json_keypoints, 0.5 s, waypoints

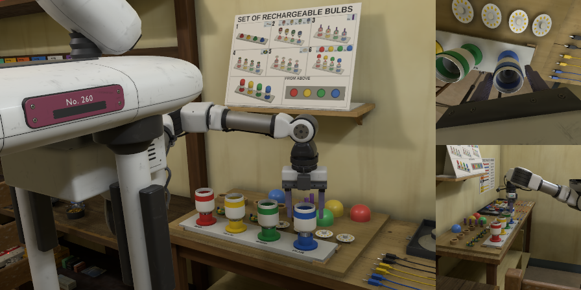R 662 -168 925, 0 0 -100, 38 -92 0, 68. Base. Camera -325 -634 1378, 78 58 -23, 58 -81 -6
{"arm": {"points": [662.4, -168.2, 1045.0, 645.4, -127.4, 925.1, 679.2, -209.1, 925.0]}, "base": [0.0, 0.0, 0.000]}

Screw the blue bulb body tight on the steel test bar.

{"arm": {"points": [662.7, -168.4, 1044.8, 647.6, -132.9, 924.8, 677.5, -204.1, 924.8]}, "base": [0.1, 0.0, 0.000]}
